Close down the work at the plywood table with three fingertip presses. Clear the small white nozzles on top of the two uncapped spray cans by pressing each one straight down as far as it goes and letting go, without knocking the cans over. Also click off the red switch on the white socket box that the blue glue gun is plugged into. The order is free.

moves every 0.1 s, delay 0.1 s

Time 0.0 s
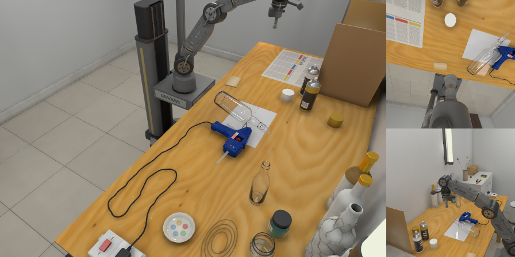C543 R595631569501600499493499400040e525625600

hold
R502501500500499500500
R505503500500497499500
R511506500499495497500
R517510500499492496500
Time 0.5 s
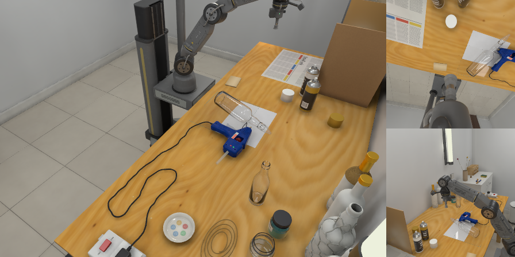C543 R597632569502600499496499400040e526625600

R523514500498488495500
R527516499497485494500
R530517500497484493500
R532518500497484493500
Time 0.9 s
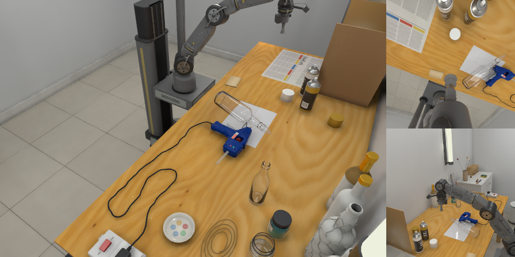C543 R607638569511599497516495401040e529627600

R531518500496485493500
R531518500495485493500
R531518499495484493500
R531518499495485493500
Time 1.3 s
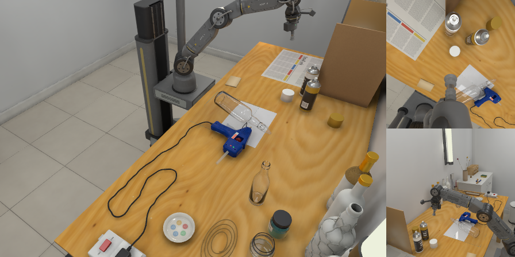C543 R621646569522597495538486408040e534630600

R531518500494485493500
R530518501494485493500
R530518500494485494500
R530518499493485494500
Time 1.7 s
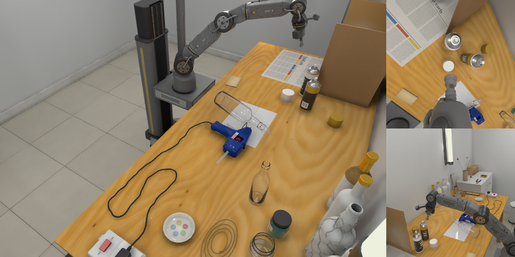C543 R635654569533594493556474421040e539635599

R530518500492485494500
R528517500492486494500
R525515499493488494500
R520512499494490495500
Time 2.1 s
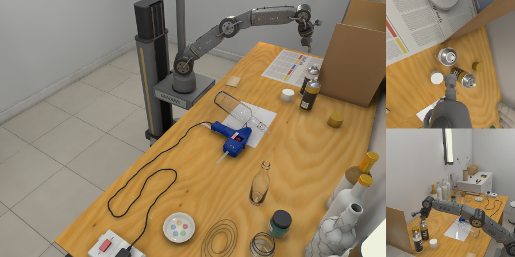C543 R648662569542590490569461439040e545641598

R514509500496493497500
R510506500497496498500
R506503500498497498500
R503501501
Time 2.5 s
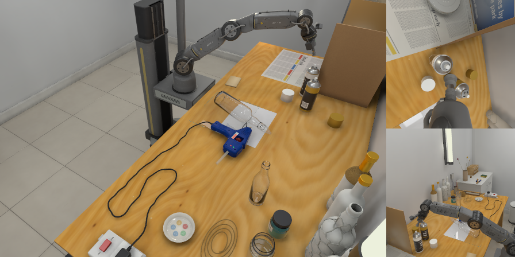C543 R654666569547587489572454448040e549645597

hold
R501501500
hold
hold
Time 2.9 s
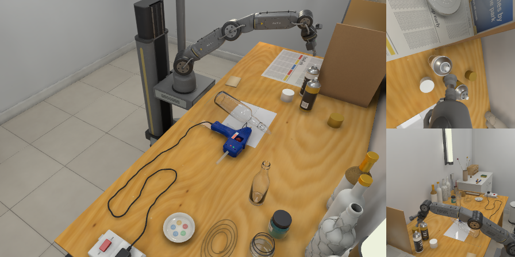C543 R654666569548587490573454449040e549645597

hold
R502504499
R504509498
R508515497
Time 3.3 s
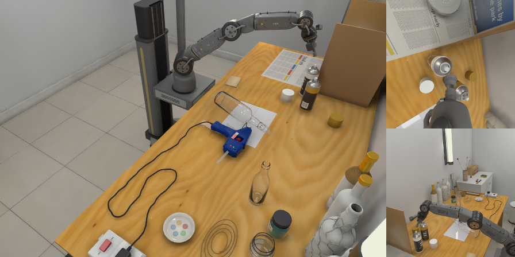C543 R655667569548587490573454449040e549645597

R510520497500500501500
R510520497
R508517497
R507514498
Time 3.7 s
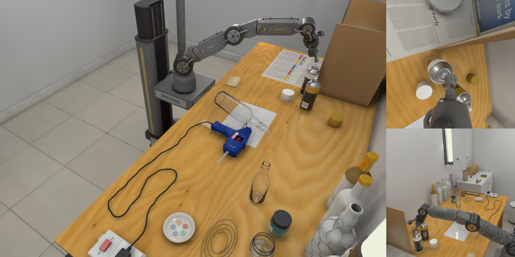C543 R659675568547588490573455449040e553651595

R506512499
R505512499
R504512499
R503513499
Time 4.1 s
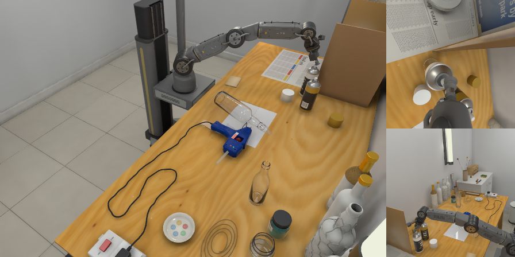C543 R661680567548587489573454449040e555654595

R502513500
R502512500
hold
hold
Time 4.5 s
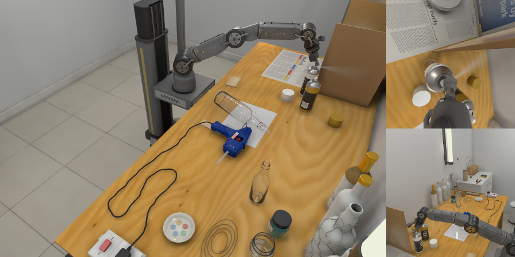C543 R661681567548587489573454449040e555654595

R501507500
R500501500
R497492501
R492484500
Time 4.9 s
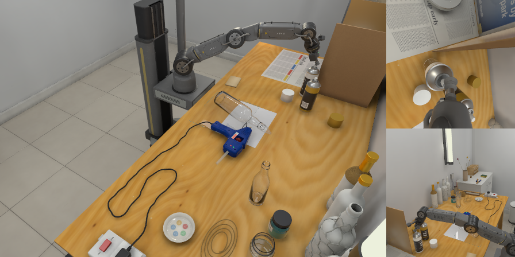C543 R661680567547588490573455449040e555654594

R487475494500501500500
R483472485500503500500
R483477473500506499500
R484484464500507499500
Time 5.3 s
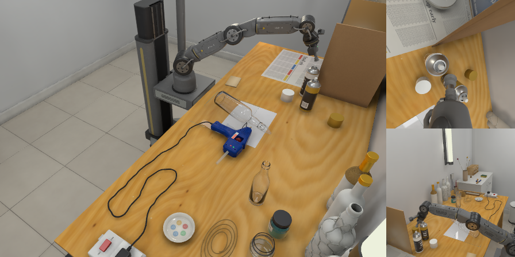C543 R655669563547587488571454447040e551649594

R485492459500507500500
R485498461499507500500
R487502466499506499500
R490504473500504499500
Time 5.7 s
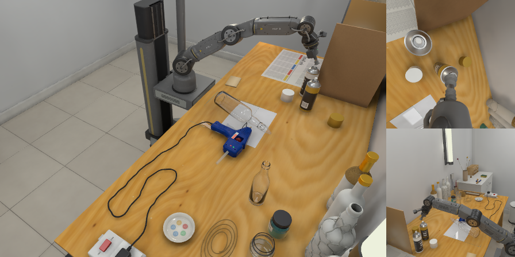C543 R648666546546587482565454439040e549647588

R493504480500503500500
R496503488
R497502494
R499501497500501500500
